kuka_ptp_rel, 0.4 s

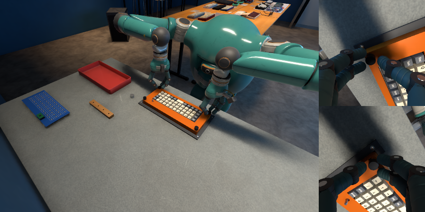R joints 118 70 -68 128 101 -92 -61, 408 -139 47, 1 -1 -100, -83 56 -1, 14, tips 0 -16 145, 12 15 147, -12 15 146. L joints 127 71 -80 128 -76 85 60, 405 136 46, 0 1 -100, 91 -41 0, 16, tips 0 17 145, 12 -16 146, -12 -16 147. Torso joints 316. Base. Camera 887 257 501, -56 -46 -69, -64 76 1

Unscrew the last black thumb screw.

R: PTP_REL {A1 2.51, A2 0.96, A3 -3.34, A4 0.49, A5 0.91, A6 2.26, A7 50.25}
R: GRIP(16.0)
R: SET_middle({middle_x 0.0, middle_y 1.6, middle_z 0.1})
L: PTP_REL {A1 -2.50, A2 -0.48, A3 3.09, A4 0.18, A5 -0.43, A6 1.54, A7 -49.25}
